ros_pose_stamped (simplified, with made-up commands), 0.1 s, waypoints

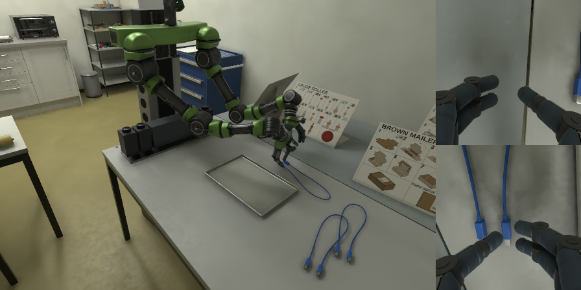R 700 138 767, 4 16 -99, -23 -96 -17, 13, tips 0 -15 145, 12 15 146, -12 15 147. L 699 297 807, 49 10 -86, -11 -98 -18, 22, tips 0 20 146, 12 -19 146, -12 -19 146. Base. Camera 1180 -867 1479, -58 63 -51, 73 69 3
right_pose: {position: {x: 0.7000, y: 0.1383, z: 0.7672}, orientation: {x: -0.989, y: 0.119, z: -0.010, w: 0.084}}
right_gripper: {position: 0.0132}
right_thumb: {thumb_x: 0.0000, thumb_y: -0.0150, thumb_z: 0.1449}
right_index: {index_x: 0.0115, index_y: 0.0154, index_z: 0.1464}
right_middle: {middle_x: -0.0115, middle_y: 0.0152, middle_z: 0.1466}
left_pose: {position: {x: 0.6986, y: 0.2971, z: 0.8071}, orientation: {x: -0.962, y: 0.077, z: -0.251, w: 0.074}}
left_gripper: {position: 0.0217}
left_thumb: {thumb_x: 0.0000, thumb_y: 0.0197, thumb_z: 0.1457}
left_index: {index_x: 0.0115, index_y: -0.0192, index_z: 0.1463}
left_middle: {middle_x: -0.0115, middle_y: -0.0191, middle_z: 0.1462}
base: {forward: 0.0000, left: 0.0000, turn_left: 0.000}

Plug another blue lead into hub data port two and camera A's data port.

right_pose: {position: {x: 0.6983, y: 0.1356, z: 0.7423}, orientation: {x: -0.982, y: 0.119, z: -0.016, w: 0.147}}
right_gripper: {position: 0.0150}
right_thumb: {thumb_x: 0.0000, thumb_y: -0.0170, thumb_z: 0.1458}
right_index: {index_x: 0.0115, index_y: 0.0162, index_z: 0.1470}
right_middle: {middle_x: -0.0115, middle_y: 0.0153, middle_z: 0.1473}
left_pose: {position: {x: 0.6986, y: 0.2973, z: 0.8075}, orientation: {x: -0.962, y: 0.078, z: -0.251, w: 0.074}}
left_gripper: {position: 0.0216}
left_thumb: {thumb_x: 0.0000, thumb_y: 0.0191, thumb_z: 0.1450}
left_index: {index_x: 0.0115, index_y: -0.0191, index_z: 0.1460}
left_middle: {middle_x: -0.0115, middle_y: -0.0193, middle_z: 0.1461}
base: {forward: -0.0004, left: 0.0000, turn_left: 0.000}
